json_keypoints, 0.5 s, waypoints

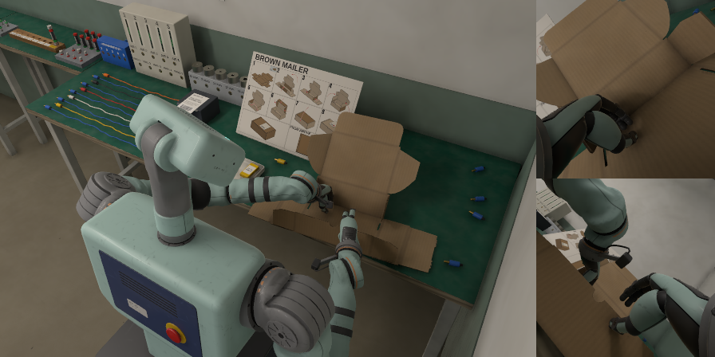R 472 -155 88, 68 24 -70, 66 23 72, 30, tips 12 18 105, 18 61 105, 4 61 105. L 559 -51 14, 4 -19 -98, -99 -12 -2, 12, tips 14 -31 102, 18 -55 105, 4 -56 102. Base. Camera -280 -434 1037, 59 42 -70, 54 -84 -5
{"right": {"points": [390.3, -183.3, 171.2, 455.0, -160.7, 69.6, 488.1, -149.1, 105.6], "thumb": [12.2, 18.1, 104.8], "index": [17.8, 61.0, 104.9], "middle": [3.5, 60.8, 105.2]}, "left": {"points": [553.9, -29.0, 131.8, 542.9, -53.4, 13.7, 574.5, -49.5, 14.3], "thumb": [13.6, -30.8, 102.2], "index": [17.7, -55.0, 104.9], "middle": [3.9, -55.6, 102.5]}, "base": [0.0, 0.0, 0.000]}

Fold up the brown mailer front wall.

{"right": {"points": [463.7, -168.4, 156.7, 507.7, -153.5, 44.1, 541.2, -141.6, 66.7], "thumb": [12.0, 26.0, 103.0], "index": [17.8, 60.1, 104.8], "middle": [3.0, 60.9, 105.2]}, "left": {"points": [553.6, -28.8, 121.9, 538.3, -53.6, 4.0, 575.4, -48.8, 4.1], "thumb": [12.4, -24.7, 103.9], "index": [17.7, -54.6, 105.4], "middle": [3.1, -56.5, 105.2]}, "base": [0.1, 0.0, 0.000]}
